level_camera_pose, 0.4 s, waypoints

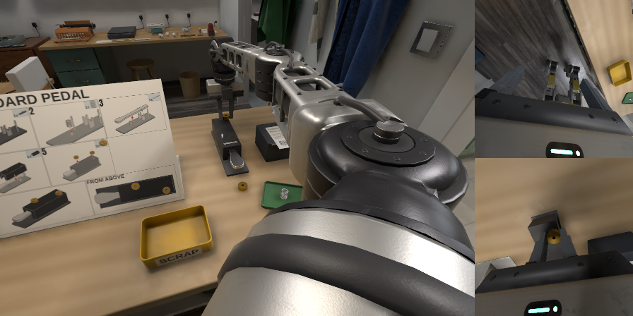R -40 372 675, 0 100 0, 97 0 23, 25. L -367 137 -73, 0 100 0, 48 0 87, 110. Base. Head -61 40. Camera 452, 0 64 77, 100 0 0
R490593419500600500597500523025 L408534232500600500548500587110 B500500500 E500500

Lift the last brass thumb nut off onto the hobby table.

R499585416500600500600500508016
